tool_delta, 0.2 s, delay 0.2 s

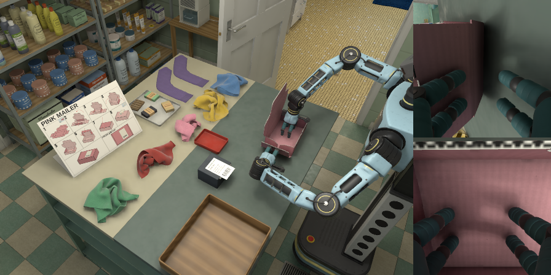R 447 1215 1201, 0 100 0, -50 0 -87, 58, tips 18 -38 132, 19 37 131, -19 37 131, -19 -36 132. L 323 1177 987, 44 49 75, -24 87 -42, 35, tips 19 26 131, 19 -26 131, -19 -26 131, -19 26 131. Base. Camera 1233, 1 73 69, 100 -1 0

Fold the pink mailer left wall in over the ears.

R500498510500500500491t500502501i500493499m500502501r500500500 L499456552516500499499t500499500i500499501m500499501r500500501 B500500500
